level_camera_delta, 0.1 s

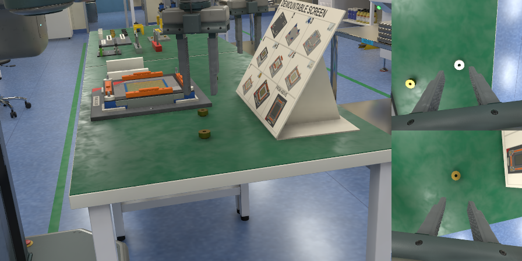R -8 256 996, 0 100 1, 97 1 -23, 46. L 159 299 1662, -2 100 0, 96 2 29, 52. Base. Camera 385, -2 33 94, 100 7 0

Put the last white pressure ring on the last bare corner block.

R500499498499500500500 L506517499500500498500 B500500500
